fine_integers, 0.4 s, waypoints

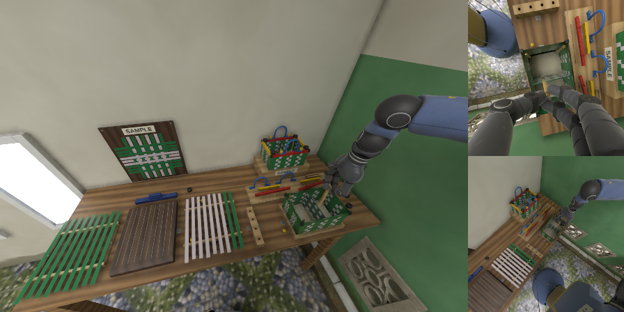R 569 -401 292, 7 5 -100, 100 -2 7, 0, tips 0 -10 175, 15 12 178, -15 2 175. Base. Camera 140 -6 826, 76 3 -64, 4 -100 -1
56946,-40147,29232,22318,21890,1351,0,0,-981,17483,1517,1155,17796,-1517,154,17462,0,0,0

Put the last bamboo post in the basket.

55564,-51201,29524,24447,19272,1691,0,0,328,16878,1517,-632,17001,-1517,-406,17212,3,-3,1
